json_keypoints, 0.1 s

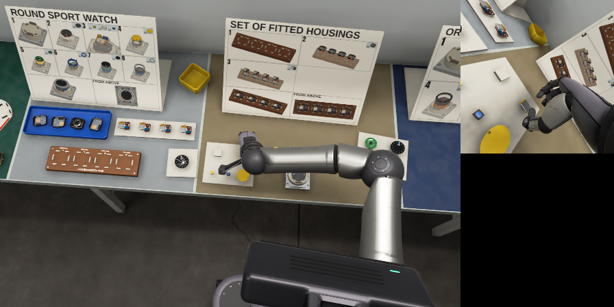R 513 67 34, 0 0 -100, 100 6 0, 15, tips 14 20 90, 14 58 92, 5 37 62, -8 34 55. Base. Camera 65 110 1165, 36 0 -93, -3 -100 -1
{"arm": {"points": [513.1, 66.5, 154.4, 495.5, 65.7, 34.5, 530.1, 67.8, 34.4], "thumb": [14.3, 20.2, 90.3], "index": [14.2, 58.5, 91.7], "middle": [4.5, 36.5, 62.4], "ring": [-8.3, 33.8, 55.1]}, "base": [0.0, 0.0, 0.000]}

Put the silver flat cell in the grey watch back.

{"arm": {"points": [514.0, 66.9, 149.8, 496.1, 66.9, 29.8, 531.0, 67.5, 29.7], "thumb": [14.4, 20.1, 90.3], "index": [14.1, 58.0, 91.6], "middle": [4.5, 36.6, 62.6], "ring": [-8.2, 33.8, 55.2]}, "base": [-0.2, 0.2, 0.000]}
